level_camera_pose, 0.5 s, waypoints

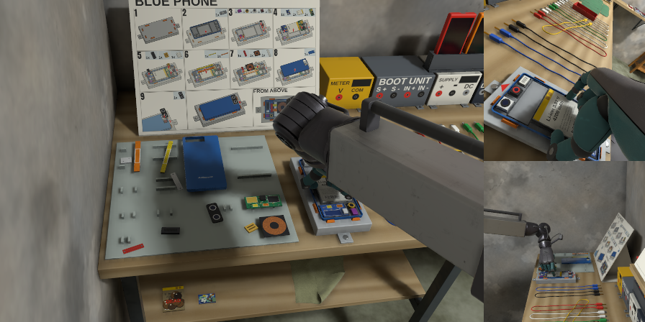R 201 555 585, -9 97 21, 99 6 13, 29, tips 14 14 109, 16 81 110, 7 33 75, -8 28 68, -18 31 59. Base. Camera 588, 4 65 76, 100 -6 0
R550639396491597521599506513029t500500500i500500500m500500500r500500500l500500500 B500500500

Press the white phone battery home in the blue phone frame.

R546637395486599509598512513030i499501499m500501506r500501504l500500504
